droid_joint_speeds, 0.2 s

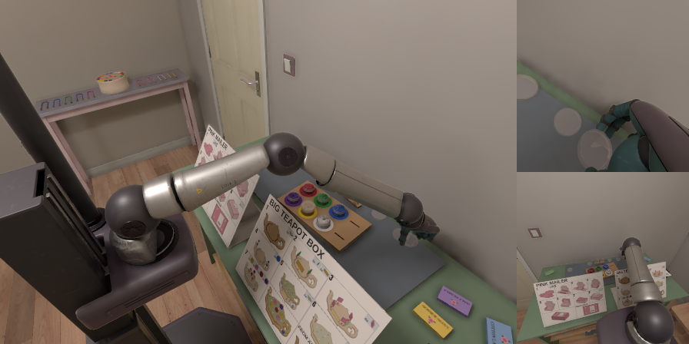R joints 14 80 -27 44 66 33 -57, 762 -254 81, 0 0 -100, 100 -6 0, 48, tips 15 15 124, 24 78 125, 6 76 125, -10 41 58, -21 41 53. Torso joints 778. Base. Camera 113 -509 816, 36 70 -62, 86 -50 -7

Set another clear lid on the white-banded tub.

[0.02, -0.56, 0.56, 0.93, 0.18, -0.06, -1.21, 0.65, 0.000, 0.000, 0.000, 0.000, 0.000, 0.000, 0.000, 0.000, 0.000, 0.000, 0.000, 0.000, 0.000, 0.000, 0.000, 0.000, 0.000, 0.000, 0.00]
